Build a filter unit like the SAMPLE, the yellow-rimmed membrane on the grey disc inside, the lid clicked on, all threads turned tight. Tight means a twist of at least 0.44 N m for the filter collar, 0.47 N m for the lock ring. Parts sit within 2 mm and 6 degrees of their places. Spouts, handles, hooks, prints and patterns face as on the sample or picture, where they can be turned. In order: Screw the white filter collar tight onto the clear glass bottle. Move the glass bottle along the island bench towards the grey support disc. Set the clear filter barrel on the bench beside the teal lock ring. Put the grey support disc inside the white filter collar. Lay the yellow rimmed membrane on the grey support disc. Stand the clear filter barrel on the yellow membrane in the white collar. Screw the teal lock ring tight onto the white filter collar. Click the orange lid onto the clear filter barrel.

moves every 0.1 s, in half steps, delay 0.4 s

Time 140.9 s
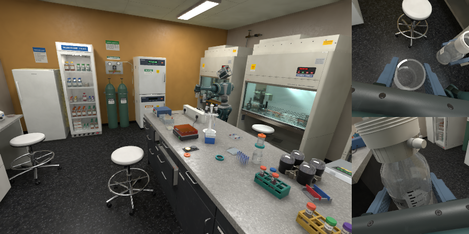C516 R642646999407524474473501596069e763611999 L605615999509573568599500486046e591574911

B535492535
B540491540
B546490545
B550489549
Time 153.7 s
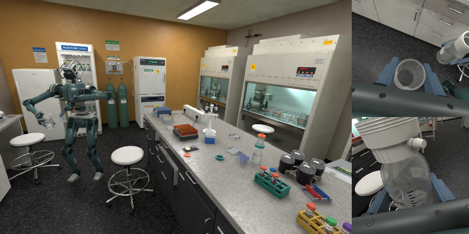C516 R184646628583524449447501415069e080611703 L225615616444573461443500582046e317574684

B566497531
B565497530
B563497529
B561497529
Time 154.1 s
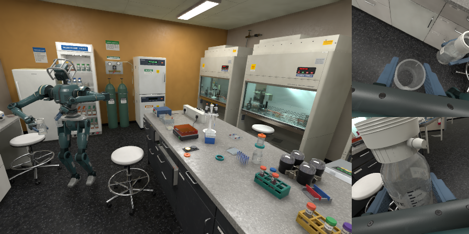C516 R191646597587524458456501410069e080611659 L234615588448573456435500576046e318574665

B557498527
B555498526
B553497525
B550497523
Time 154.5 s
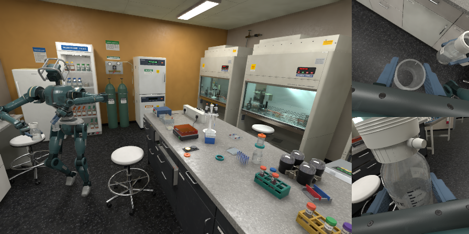C516 R201646569591524466465501406069e085611620 L243615564453573451428500570046e320574648

B546498521
B542498520
B539498519
B537498517
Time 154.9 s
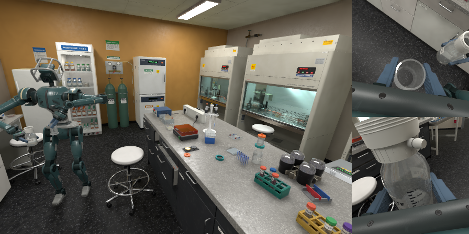C516 R211646546593524473472501404069e091611588 L254615545457573447423500564046e324574635

B533498515
B529498513
B525498512
B521499510
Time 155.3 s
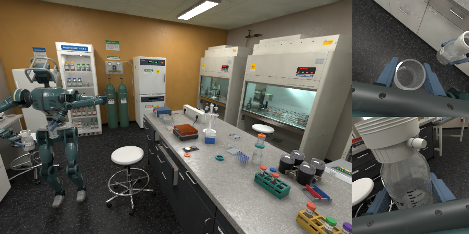C516 R220646529595524479478501402069e098611563 L263615531460573445419500559046e327574624

B517499508
B514499506
B510499505
B505500503
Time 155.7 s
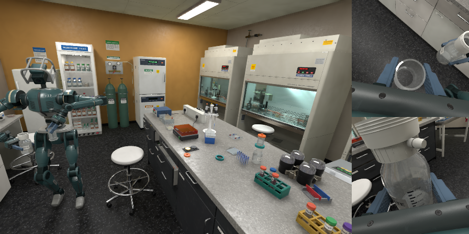C516 R226646518595524483482501402069e104611545 L269615521462573443417500556046e330574616

B502500501
B503500501
B508499504
B514499506
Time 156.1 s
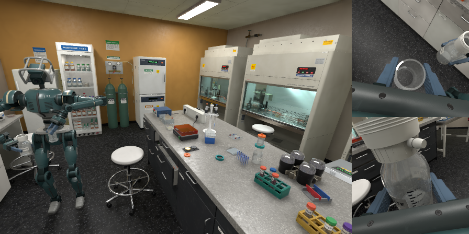C516 R229646513596524484484501401069e107611537 L272615517463573443416500554046e332574613

B520500509
B524500511
B529499513
B533499515
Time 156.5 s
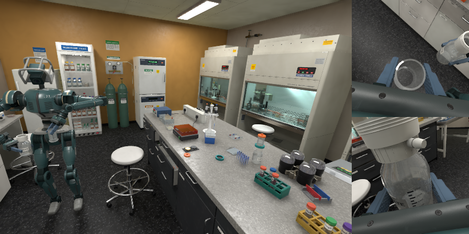C516 R231646511596524485484500401069e108611535 L273615516464573442416500554046e332574612

B538499518
B543499520
B547499521
B550499523
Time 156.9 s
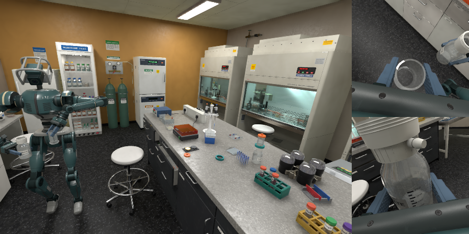C516 R237646502596524488488500401069e113611522 L280615508466573441414500551046e335574607

B554499525
B558500527
B561500528
B564499529
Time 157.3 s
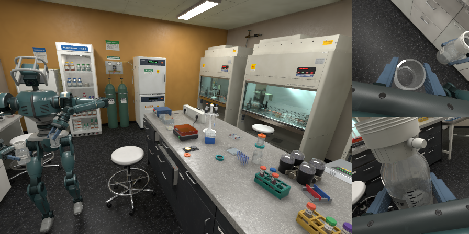C516 R250646486597524494494501400069e124611500 L292615494469573439411500545046e341574597

B566499531
B568500531
B570500532
B572499533
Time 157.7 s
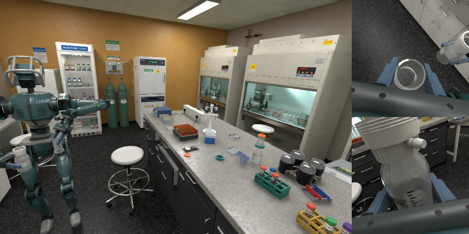C516 R269646466597524503502501400069e141611470 L310615478475573437407500538046e349574585

B573499534
B574500534
B573500534
B574500534
